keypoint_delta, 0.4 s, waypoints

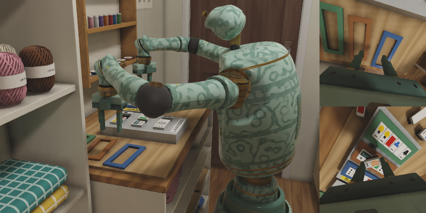R -75 418 1594, 0 100 0, 80 0 59, 43. L -171 425 1074, 0 100 0, 95 0 -30, 53. Base. Camera 532, 0 31 95, 100 0 0

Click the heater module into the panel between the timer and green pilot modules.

R500499410534499487467500512 L500500500 B500500500
